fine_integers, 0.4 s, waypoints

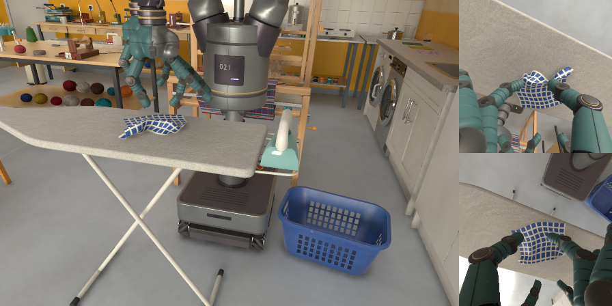R 532 -240 1026, 0 0 -100, -38 93 0, 60, tips 0 -45 232, 37 165 206, 0 43 235, -37 159 211. L 715 -108 1015, -1 1 -100, 38 -93 -1, 60, tips 0 46 232, 37 -161 210, 0 -43 235, -37 -164 206. Camera 1642 345 1340, -87 -19 -46, -23 97 3
53205,-23951,102613,6016,-30823,-52,5989,0,-4512,23202,3685,16464,20610,0,4307,23502,-3685,15915,21114,71484,-10813,101495,-30734,-6014,67,6031,0,4566,23231,3685,-16060,20991,0,-4295,23485,-3685,-16395,20645

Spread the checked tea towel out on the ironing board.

56890,-21437,97131,7009,-30593,-73,6015,0,-4508,23194,3685,16469,20605,0,4318,23495,-3685,16459,20571,73593,-13371,101503,-30999,-4942,32,6042,0,4582,23224,3685,-16574,20481,0,-4304,23478,-3685,-16384,20658
